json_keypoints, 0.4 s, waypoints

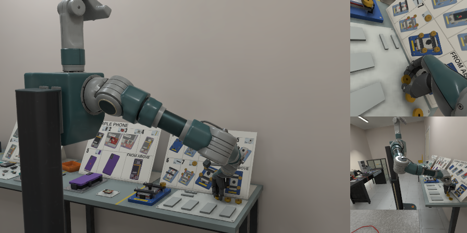R 540 -311 17, 0 0 -100, 71 70 0, 20, tips 15 29 124, 24 65 126, 6 64 125, -10 40 65, -21 39 59. Base. Camera -778 -863 561, 86 50 -14, 50 -87 0
{"arm": {"points": [540.3, -310.7, 137.3, 525.8, -324.8, 17.3, 554.4, -296.6, 17.3], "thumb": [15.0, 29.4, 124.3], "index": [23.7, 65.1, 125.7], "middle": [6.1, 63.9, 125.4], "ring": [-9.9, 40.5, 64.8], "little": [-21.2, 39.4, 58.5]}, "base": [0.0, 0.0, 0.000]}

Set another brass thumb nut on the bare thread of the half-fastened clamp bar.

{"arm": {"points": [541.2, -311.7, 163.1, 531.5, -320.2, 43.2, 549.4, -302.5, 43.1], "thumb": [15.9, 42.4, 120.6], "index": [22.8, 57.9, 123.5], "middle": [6.1, 57.3, 122.7], "ring": [-9.9, 40.4, 60.7], "little": [-20.3, 39.3, 54.6]}, "base": [0.0, -0.3, -0.001]}
